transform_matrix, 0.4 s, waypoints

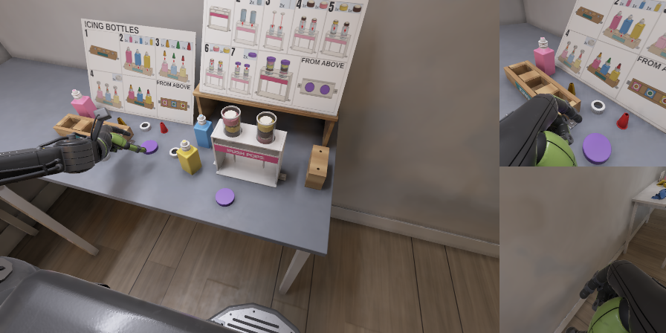R 519 -452 1048, 57 19 -80, 32 -95 0, 26, tips 15 18 124, 15 75 126, 6 43 74, -10 40 66, -21 39 59. L 488 492 859, 57 -32 -76, -49 -87 0, 52, tips 15 -1 124, 15 -92 125, 6 -43 74, -10 -40 66, -22 -39 59. Base. Head 15 52. Camera 94 20 1393, 59 16 -79, 26 -96 0
right matrix: 0.756 0.318 0.572 0.519 0.252 -0.948 0.195 -0.452 0.604 -0.003 -0.797 1.048; gripper: 0.026; thumb: 0.015 0.018 0.124; index: 0.015 0.075 0.126; middle: 0.006 0.043 0.074; ring: -0.010 0.040 0.066; little: -0.021 0.039 0.059
left matrix: 0.658 -0.492 0.570 0.488 -0.373 -0.871 -0.321 0.492 0.654 -0.001 -0.756 0.859; gripper: 0.052; thumb: 0.015 -0.001 0.124; index: 0.015 -0.092 0.125; middle: 0.006 -0.043 0.074; ring: -0.010 -0.040 0.066; little: -0.022 -0.039 0.059
base: 0.000 0.000 0.000
head: 0.268 0.916

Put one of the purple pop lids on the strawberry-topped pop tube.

right matrix: 0.756 0.318 0.572 0.519 0.251 -0.948 0.195 -0.452 0.605 -0.004 -0.796 1.048
left matrix: 0.664 -0.477 0.575 0.490 -0.362 -0.879 -0.311 0.501 0.654 -0.002 -0.757 0.854; index: 0.015 -0.093 0.125; ring: -0.010 -0.040 0.065; little: -0.021 -0.039 0.059
head: 0.271 0.914
